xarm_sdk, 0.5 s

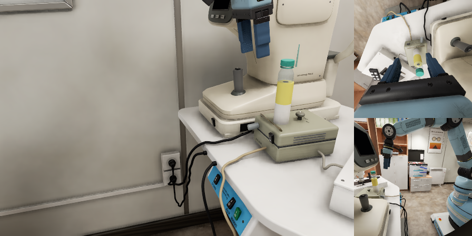R 938 40 294, 18 0 -98, 0 100 0, 66. Camera 635 -515 393, 18 90 -40, 98 -22 -5
arm.set_servo_cartesian([938.4, 40.4, 294.0, 179.9, 10.1, 179.8])
arm.set_gripper_position(597)

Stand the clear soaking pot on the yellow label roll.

finish()
